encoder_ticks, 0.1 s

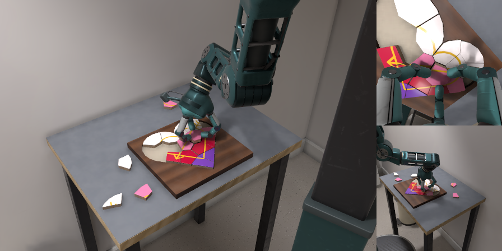R joints 46 7 76 34 -105 56, 327 -167 30, 3 1 -100, -18 -98 -1, 36, tips 0 -27 136, 22 13 136, -22 13 136. Torso joints 830. Base. Camera -137 568 731, 44 -66 -61, -83 -55 0
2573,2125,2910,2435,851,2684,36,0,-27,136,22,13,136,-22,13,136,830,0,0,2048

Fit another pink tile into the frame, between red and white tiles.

2573,2127,2892,2432,863,2675,21,0,-21,133,15,8,133,-15,8,133,830,0,0,2048
